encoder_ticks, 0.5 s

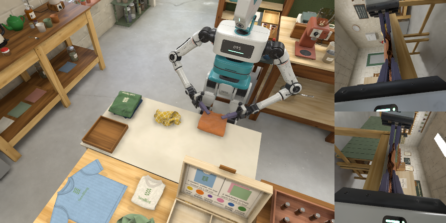R joints 9 47 -68 95 -142 -30 -94, 395 -56 809, 62 78 -5, 7 0 100, 8. L joints 2 44 -61 96 -142 -28 -97, 394 56 808, 66 -75 -5, -8 0 -100, 7. Torso joints 398. Base. Camera 1433 70 2018, -59 -26 -76, -40 91 0
2149,2579,1279,3129,435,1701,981,8,2076,2554,1355,3146,437,1728,940,7,398,0,0,2048

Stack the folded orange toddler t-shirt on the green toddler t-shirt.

2146,2641,1340,3278,538,1882,1004,6,2045,2602,1446,3297,550,1924,946,6,398,0,0,2048
